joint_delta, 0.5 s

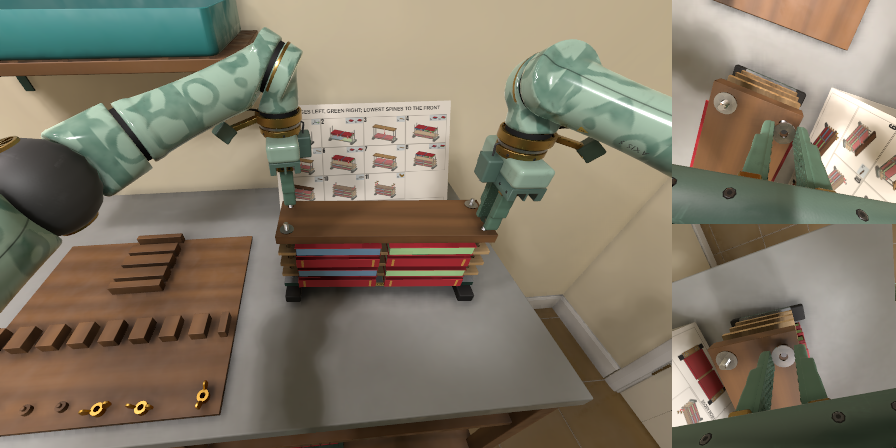R joints 96 45 -77 91 135 -128 2, 528 -257 189, -1 0 -100, -100 -1 1, 22. L joints 98 12 -77 60 -141 127 103, 591 86 191, -1 0 -100, 98 18 -1, 21. Torso joints 310. Base. Head 0 42. Camera 161 0 503, 74 0 -67, 0 -100 0

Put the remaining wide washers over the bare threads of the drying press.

R484502504503481512492478 L486502502505497488508479 B500500500
